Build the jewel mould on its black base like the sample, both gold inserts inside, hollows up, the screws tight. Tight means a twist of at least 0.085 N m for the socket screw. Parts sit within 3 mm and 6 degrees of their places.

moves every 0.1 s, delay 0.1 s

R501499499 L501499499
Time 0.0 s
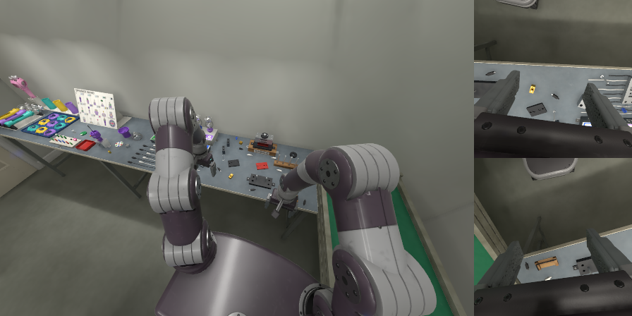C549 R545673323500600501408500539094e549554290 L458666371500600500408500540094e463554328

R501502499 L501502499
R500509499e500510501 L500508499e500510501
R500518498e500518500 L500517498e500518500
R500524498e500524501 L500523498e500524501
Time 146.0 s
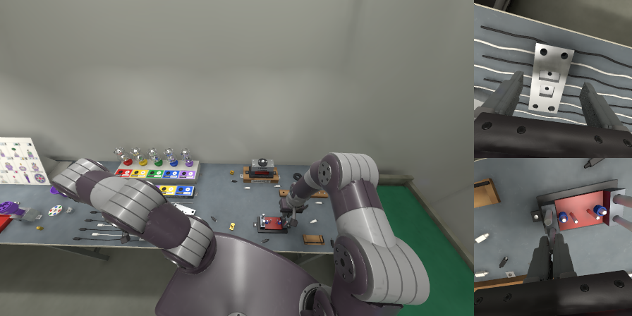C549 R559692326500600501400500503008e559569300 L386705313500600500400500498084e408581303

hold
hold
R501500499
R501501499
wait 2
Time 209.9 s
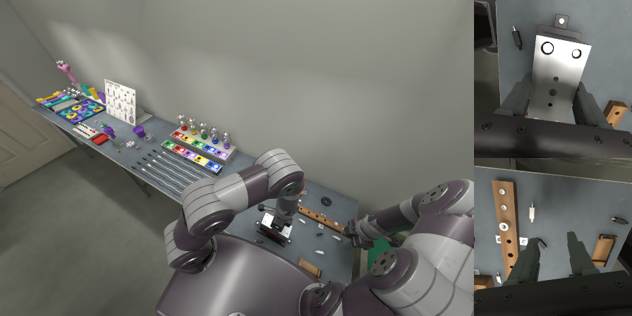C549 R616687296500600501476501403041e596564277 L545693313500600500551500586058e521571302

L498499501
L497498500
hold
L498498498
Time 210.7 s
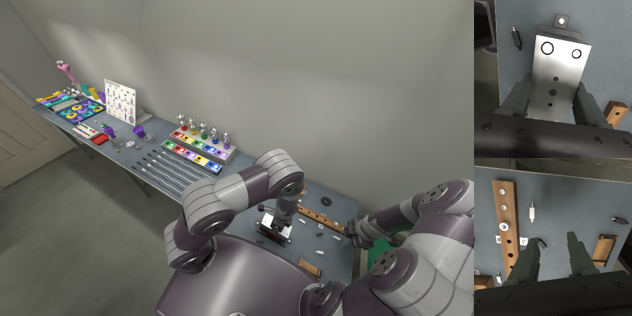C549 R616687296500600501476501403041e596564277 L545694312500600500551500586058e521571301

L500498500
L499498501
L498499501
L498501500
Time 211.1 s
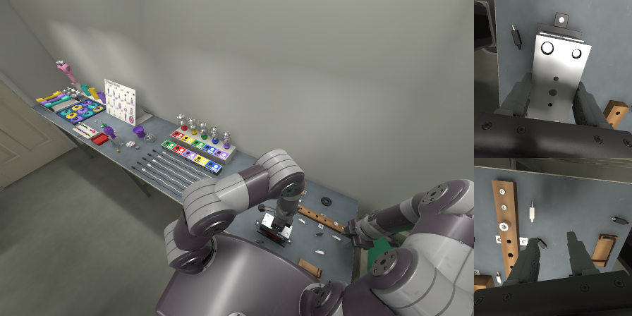C549 R616687296500600501476501403041e596564277 L545694312500600500551500586058e521571301

L498503499
L499504499
L499504500
L499505500
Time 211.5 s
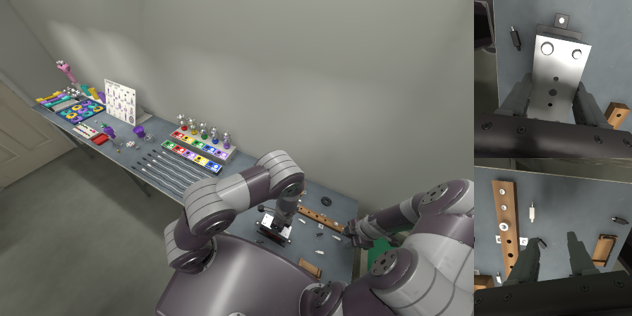C549 R616687296500600501476501403041e596564277 L545695312500600500551500586058e522572302

L499507500
L499498500
hold
hold
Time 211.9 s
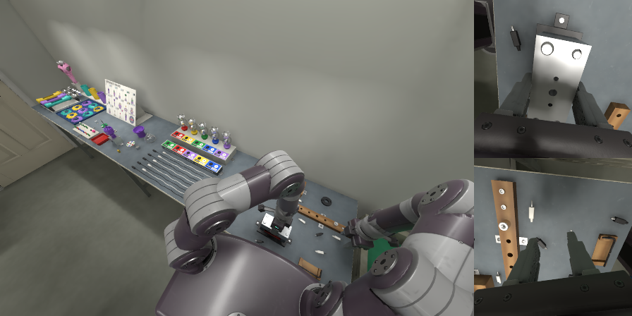C549 R616687296500600501476501403041e596565277 L545695313500600500551500586058e522572302

hold
hold
hold
L499499499
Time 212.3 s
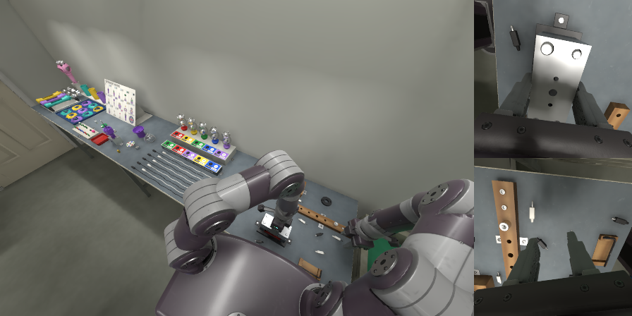C549 R616687296500600501476501403041e596564277 L545695312500600500551500586058e522572302

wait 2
R500496506500499500540 L498501500500499500512
R502493514500498500500 L499499500
R505496529500496500500 L498491500
R509502542500494500500 L498481499
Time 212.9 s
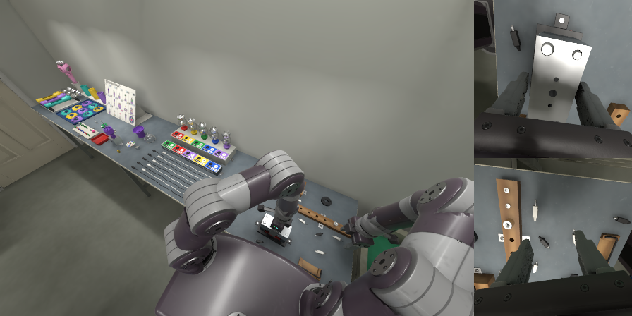C549 R617686298500600501477501403077e596564278 L545696313500600500551500586070e522573302

R511509551500493500500 L497476500
R512513555501493499500 L494476501500498500500
R512515557501493499500 L481480504500493500500
R512517557501493500500 L466484508500487500500
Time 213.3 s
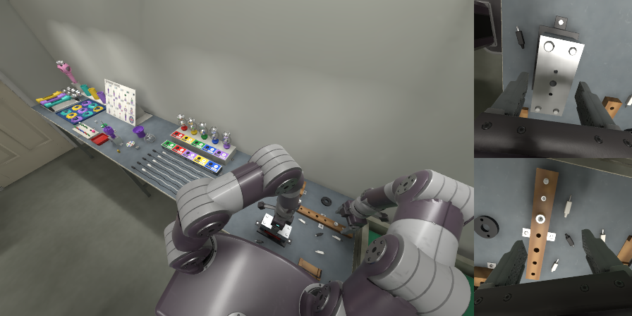C549 R621689318500600500486500401081e596573289 L544687313500600500550500587070e518565300

R511519556501492500500 L451489512500482500500
R511521555501492499500 L441492514500478500500
R510523551501493499500 L437496515500476500500
R509523544502495499500 L436498516500475501500
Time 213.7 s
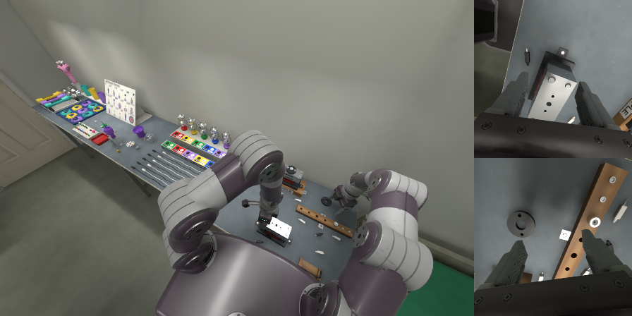C549 R627698344499600499498499400081e598596303 L523681318501600500524499597070e502557305

R507520530502496499500 L436501516500475501500
R504515517 L436503515500476501500
R501508507 L440506514500478501500
R500502502501500500500 L445509512500480501500
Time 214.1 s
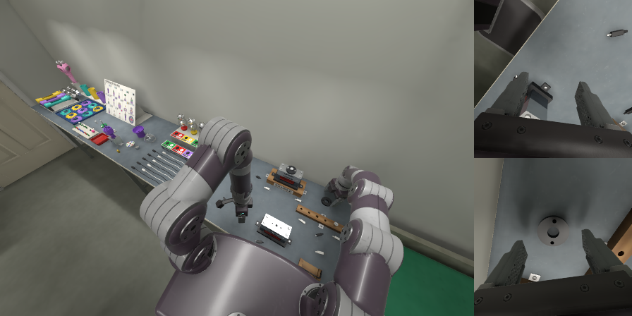C549 R629706354500600500503500400081e598609305 L501682323501600500493500600070e491556311

L460512509500485501500
L475512505500491501500
L488508502500496500500
Le503502521
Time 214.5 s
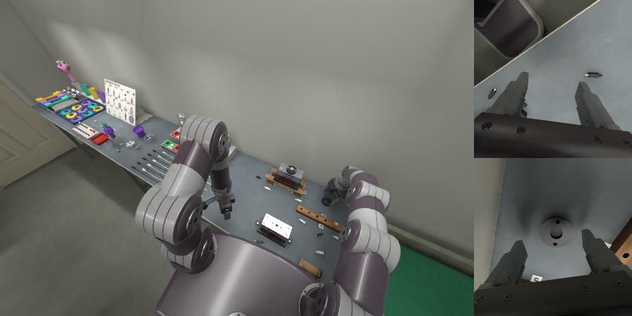C549 R629706355500600501503501400081e598610306 L484686328500600500471500596070e481560318

Le506499518
hold
Le506499517
Le505498516
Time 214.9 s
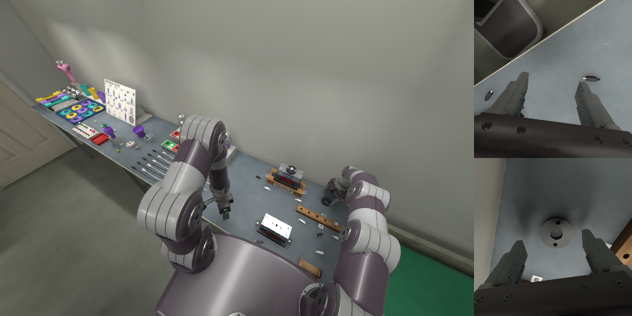C549 R629706355500600501503501400081e598610306 L483687328500600500470500596070e481560319

R499499499 L500500499
R498499499 Le506499516
Le506499517
Le506499518
